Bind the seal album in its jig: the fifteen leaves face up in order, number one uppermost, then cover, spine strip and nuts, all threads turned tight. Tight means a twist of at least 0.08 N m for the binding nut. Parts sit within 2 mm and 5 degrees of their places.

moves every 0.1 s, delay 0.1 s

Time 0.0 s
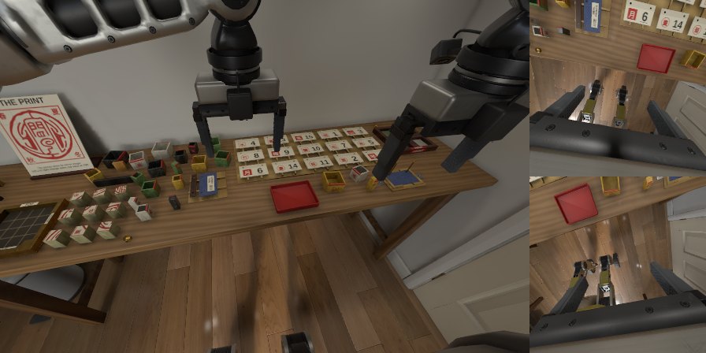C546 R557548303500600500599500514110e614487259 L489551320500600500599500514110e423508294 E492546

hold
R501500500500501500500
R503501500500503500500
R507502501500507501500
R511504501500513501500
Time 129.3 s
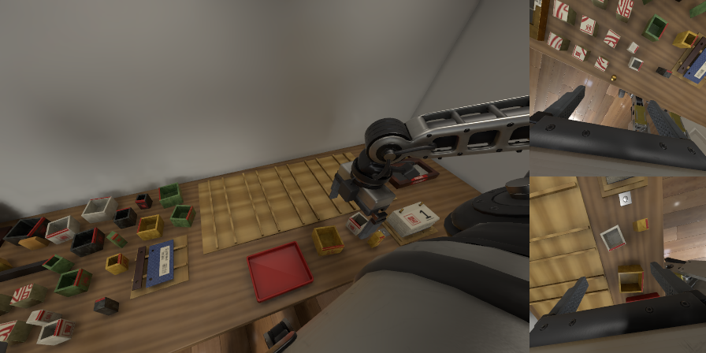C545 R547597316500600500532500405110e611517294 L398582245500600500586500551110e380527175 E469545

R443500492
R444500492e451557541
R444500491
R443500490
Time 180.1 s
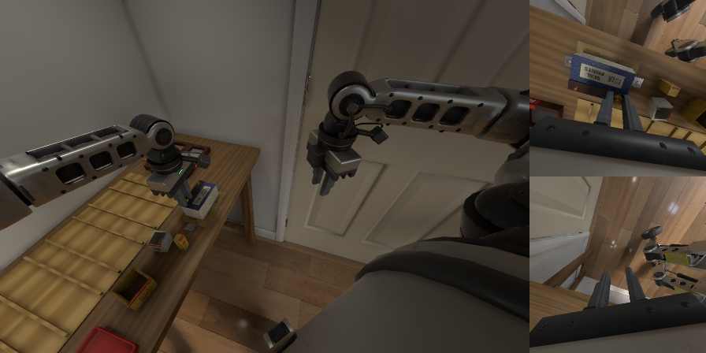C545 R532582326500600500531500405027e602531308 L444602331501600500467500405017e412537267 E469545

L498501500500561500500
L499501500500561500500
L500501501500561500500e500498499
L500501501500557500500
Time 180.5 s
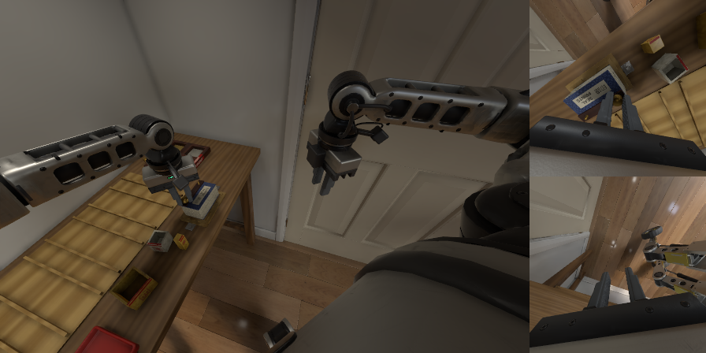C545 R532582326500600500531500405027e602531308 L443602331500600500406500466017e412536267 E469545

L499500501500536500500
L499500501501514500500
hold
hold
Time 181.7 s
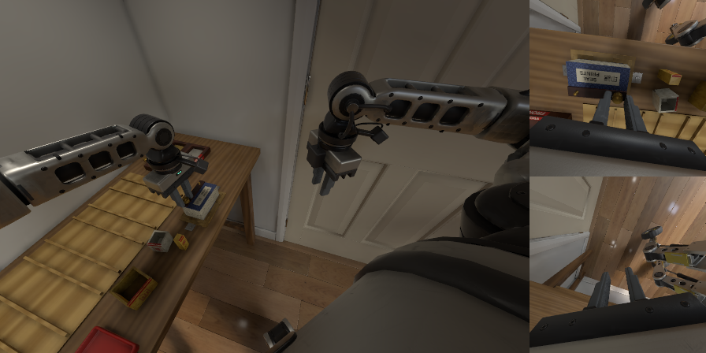C545 R532582326500600500531500405027e602531308 L443602332500600500469500405024e412536267 E469545

L500500500500438500500
L500500500500439500500
L500501500500439500500e500500500
L500500500500439500500
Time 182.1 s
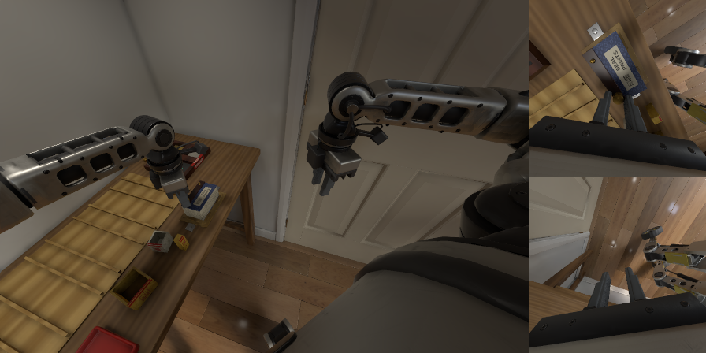C545 R532582326500600500531500405027e602531308 L443603331500600500556500417024e412538267 E469545

L500499500500439500500
L500499500500439500500
L500500500500439500500e500500500
L500500500500439500500
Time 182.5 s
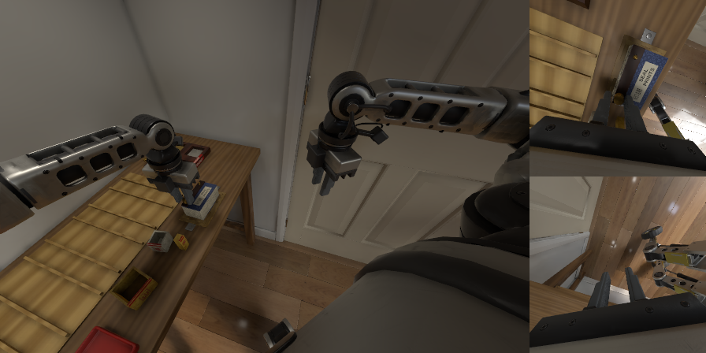C545 R532582326500600500531500405027e602531308 L443602331500600500600500492024e412538267 E469545

L500500500500439500500
L500500500500439499500e499501499
L500500500500439500500
L500500500500438500500
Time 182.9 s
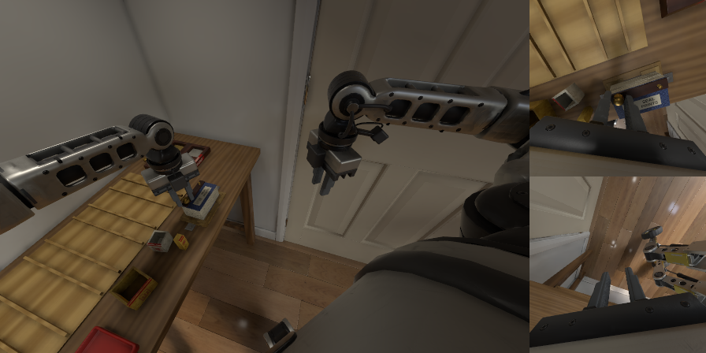C545 R532582326500600500531500405027e602531308 L443602331500600500569500572024e412538267 E469545

L501501500500438500500e500503499
L500500500500439500500
L500499500500439500500
L500500500500447500489e500500500
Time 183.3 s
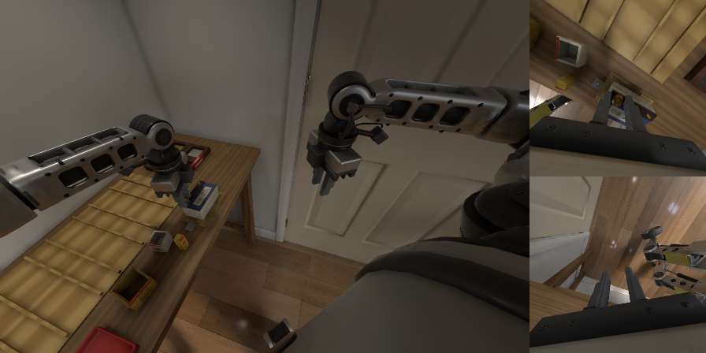C545 R532582326500600500531500405027e602531308 L443602331500600500486500599024e412539267 E469545

L500500500500489500500
L500500500500534500500
L500500500500556500500
L500500500500561500500e499497499
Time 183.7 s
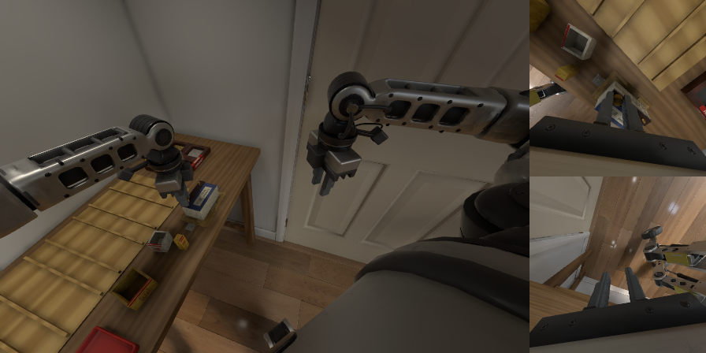C545 R532582326500600500531500405027e602531308 L443602331500600500488500599017e412540267 E469545

L500500500500562500500
L500500500500561500500
L500500499500561500500e499496500
L500500499500561500500
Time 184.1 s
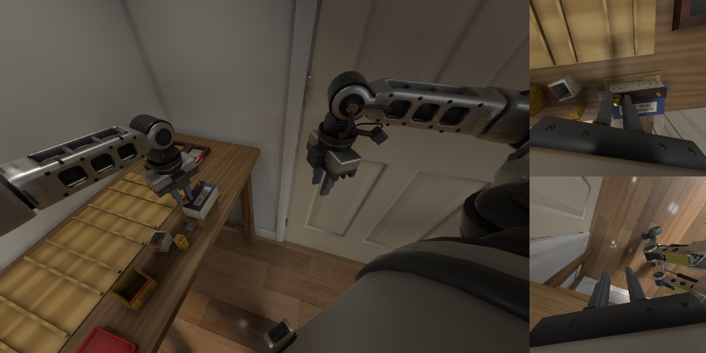C545 R532582326500600500531500405027e602531308 L443602332500600500570500571017e412539267 E469545

L499500499500561500500
L499500499500561500500
L499500499500562501500e500496501
L499501499500562501500
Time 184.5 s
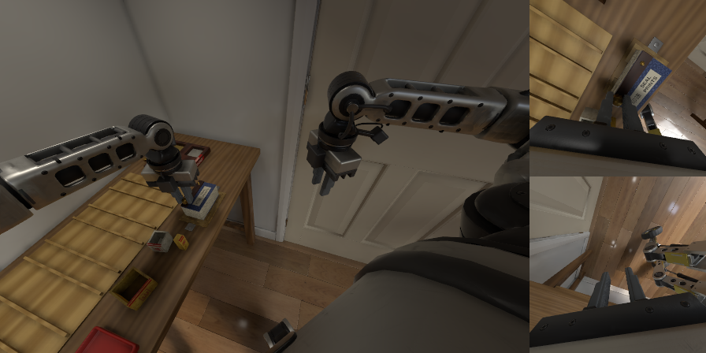C545 R532582326500600500531500405027e602531308 L443602331501600501599499489017e412538267 E469545

L499501500499561501500
L498501500499561501500
L498501499500561500500e499497500
L498501499500561500500
